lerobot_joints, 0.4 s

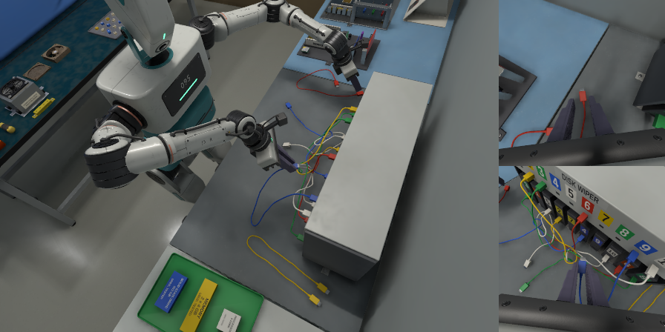R joints 128 27 -124 107 100 -46 42, 521 -53 187, 40 26 -88, 54 -84 0, 16. L joints 75 62 -79 86 59 -75 64, 583 477 61, 36 28 -89, 60 -80 0, 30. Torso joints 321. Base. Camera 712 -481 968, -33 41 -85, 88 46 -13
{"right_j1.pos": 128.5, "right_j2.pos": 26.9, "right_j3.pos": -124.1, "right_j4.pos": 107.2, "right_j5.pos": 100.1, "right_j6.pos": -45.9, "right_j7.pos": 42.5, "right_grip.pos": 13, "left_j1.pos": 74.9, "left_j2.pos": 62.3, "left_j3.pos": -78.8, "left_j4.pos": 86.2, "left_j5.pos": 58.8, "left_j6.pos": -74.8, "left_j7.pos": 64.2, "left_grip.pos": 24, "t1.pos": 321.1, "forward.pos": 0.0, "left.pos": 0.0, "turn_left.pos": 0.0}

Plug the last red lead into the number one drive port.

{"right_j1.pos": 126.7, "right_j2.pos": 15.6, "right_j3.pos": -124.9, "right_j4.pos": 94.1, "right_j5.pos": 100.6, "right_j6.pos": -50.0, "right_j7.pos": 57.7, "right_grip.pos": 0, "left_j1.pos": 74.9, "left_j2.pos": 62.3, "left_j3.pos": -78.8, "left_j4.pos": 86.2, "left_j5.pos": 58.8, "left_j6.pos": -74.8, "left_j7.pos": 64.2, "left_grip.pos": 24, "t1.pos": 321.4, "forward.pos": 0.0, "left.pos": 0.0, "turn_left.pos": 0.0}
